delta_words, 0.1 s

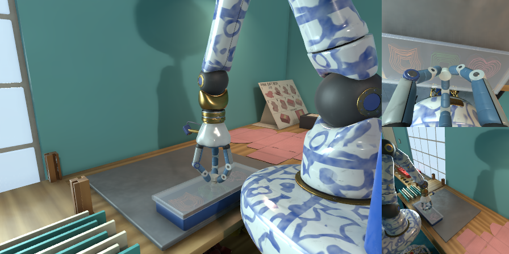R 54 278 610, 0 100 0, 94 0 34, 18, tips 0 -17 145, 14 8 145, -16 9 145. Base. Camera 354, -1 23 97, 100 3 0

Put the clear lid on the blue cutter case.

R down 6 tipaway 0 close 14t500520488i474486482m527485482
